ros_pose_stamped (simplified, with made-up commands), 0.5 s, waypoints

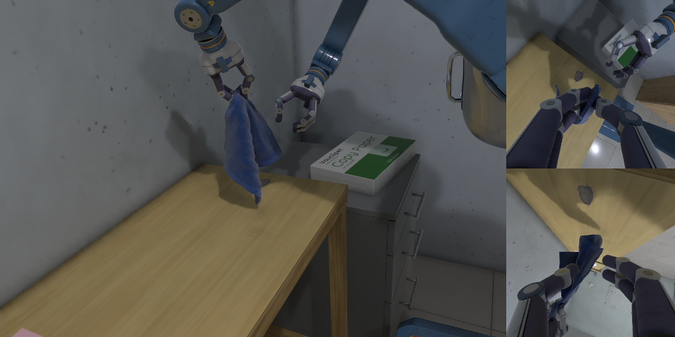R 584 -83 303, 20 83 -52, -93 -1 -37, 34, tips 0 -26 145, 12 25 147, -12 25 147. L 639 56 415, -3 -49 -87, -85 -45 29, 0, tips 0 5 146, 12 -6 147, -12 -5 147. Camera 156 868 664, 46 -78 -42, -88 -46 -11
right_pose: {position: {x: 0.5845, y: -0.0826, z: 0.3032}, orientation: {x: -0.679, y: 0.549, z: 0.208, w: 0.441}}
right_gripper: {position: 0.0337}
right_thumb: {thumb_x: 0.0000, thumb_y: -0.0260, thumb_z: 0.1453}
right_index: {index_x: 0.0115, index_y: 0.0250, index_z: 0.1469}
right_middle: {middle_x: -0.0115, middle_y: 0.0246, middle_z: 0.1467}
left_pose: {position: {x: 0.6388, y: 0.0562, z: 0.4153}, orientation: {x: 0.845, y: -0.471, z: 0.108, w: 0.230}}
left_gripper: {position: 0.0000}
left_thumb: {thumb_x: 0.0000, thumb_y: 0.0054, thumb_z: 0.1465}
left_index: {index_x: 0.0115, index_y: -0.0055, index_z: 0.1472}
left_middle: {middle_x: -0.0115, middle_y: -0.0053, middle_z: 0.1470}

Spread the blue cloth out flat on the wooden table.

right_pose: {position: {x: 0.5659, y: -0.0707, z: 0.2653}, orientation: {x: -0.513, y: 0.673, z: 0.276, w: 0.456}}
right_gripper: {position: 0.0281}
right_thumb: {thumb_x: 0.0000, thumb_y: -0.0245, thumb_z: 0.1451}
right_index: {index_x: 0.0115, index_y: 0.0236, index_z: 0.1465}
right_middle: {middle_x: -0.0115, middle_y: 0.0233, middle_z: 0.1463}
left_pose: {position: {x: 0.6446, y: 0.0513, z: 0.4315}, orientation: {x: 0.817, y: -0.532, z: 0.116, w: 0.191}}
left_thumb: {thumb_x: 0.0000, thumb_y: -0.0208, thumb_z: 0.1305}
left_index: {index_x: 0.0115, index_y: 0.0144, index_z: 0.1372}
left_middle: {middle_x: -0.0115, middle_y: 0.0146, middle_z: 0.1372}
